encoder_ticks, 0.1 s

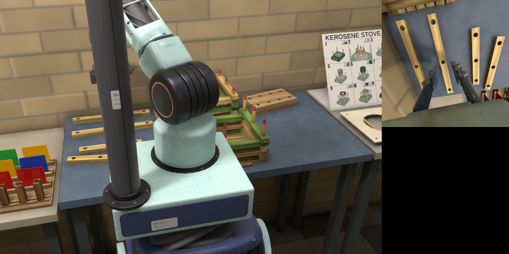R joints -26 53 -15 86 18 44 88, 572 155 75, -1 1 -100, -100 -10 0, 37. Torso joints 399. Base. Camera -652 138 726, 84 -19 -51, -22 -98 -1
1757,2646,1881,3026,2248,2547,3049,37,399,0,0,2048

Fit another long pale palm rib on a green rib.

1759,2666,1876,3008,2259,2548,3073,37,399,0,0,2048
